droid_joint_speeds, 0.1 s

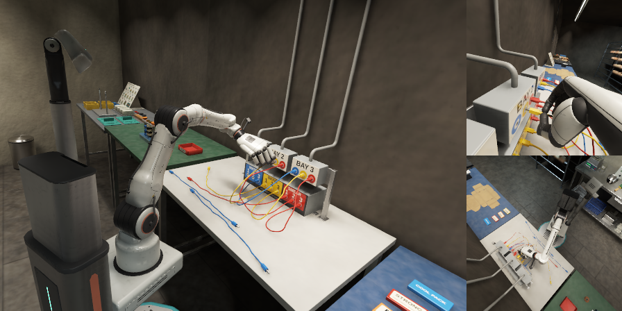R joints -3 23 83 -89 97 107, 698 -194 193, 35 -39 -85, -38 -89 25, 0, tips 25 58 155, 26 78 158, 9 62 101, -14 57 89, -30 56 81. Torso joints 372. Base. Camera -457 -654 686, 81 47 -35, 52 -85 9

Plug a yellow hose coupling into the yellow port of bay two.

[0.02, 0.12, -0.17, 0.00, 0.01, -0.06, 1.00, 0.000, 0.000, 0.000, 0.000, 0.000, 0.000, 0.000, 0.000, 0.000, 0.000, 0.000, 0.000, 0.000, 0.000, 0.000, 0.000, 0.000, 0.000, 0.00]
